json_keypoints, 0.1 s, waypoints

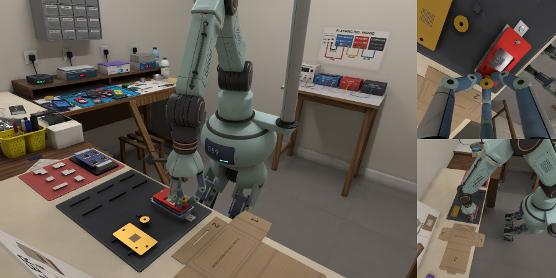R 453 158 54, 0 0 -100, -100 -8 0, 20, tips 0 -18 146, 16 9 146, -16 9 146. Base. Camera 929 559 514, -75 -52 -41, -59 80 6
{"arm": {"points": [452.3, 158.1, 174.1, 472.6, 160.1, 54.2, 432.6, 156.7, 54.1], "thumb": [0.0, -17.8, 145.9], "index": [15.9, 8.6, 145.9], "middle": [-15.8, 9.3, 146.0]}, "base": [0.0, 0.0, 0.000]}

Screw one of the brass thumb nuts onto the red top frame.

{"arm": {"points": [451.2, 157.9, 172.9, 463.8, 159.8, 52.9, 438.7, 156.7, 52.9], "thumb": [0.0, -10.1, 142.2], "index": [6.1, 3.3, 141.4], "middle": [-6.2, 3.7, 141.4]}, "base": [0.4, 0.7, 0.001]}
